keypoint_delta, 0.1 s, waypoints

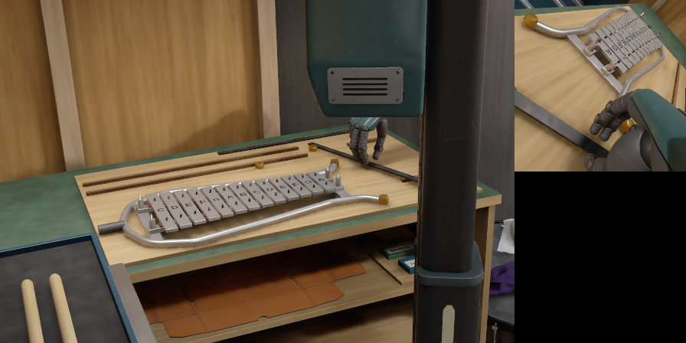R 243 656 1738, -3 100 -2, -82 -4 -58, 22, tips 15 28 124, 24 65 125, 6 65 125, -10 41 66, -21 39 59. Base. Camera 692, -2 37 93, 100 5 0

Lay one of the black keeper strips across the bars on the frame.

R500504500504500502496500497t500500500i500500500m500500500r500500500l500500500 B500500500
